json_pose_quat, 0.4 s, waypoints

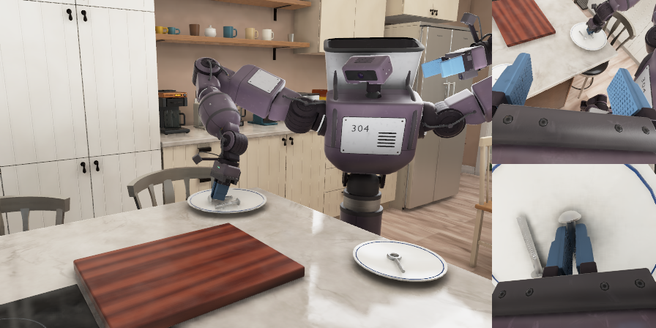R 401 -481 29, 22 -25 -94, -77 -63 -1, 9. L 436 117 418, 17 -94 -31, -98 -17 -2, 94. Camera 1564 -174 405, -96 -18 -22, -18 98 0
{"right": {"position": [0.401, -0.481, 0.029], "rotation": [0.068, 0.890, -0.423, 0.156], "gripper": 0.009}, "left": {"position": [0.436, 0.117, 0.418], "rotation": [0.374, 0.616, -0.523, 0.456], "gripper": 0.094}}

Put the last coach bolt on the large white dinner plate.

{"right": {"rotation": [0.069, 0.889, -0.425, 0.156], "gripper": 0.037}, "left": {"rotation": [0.370, 0.617, -0.523, 0.457]}}
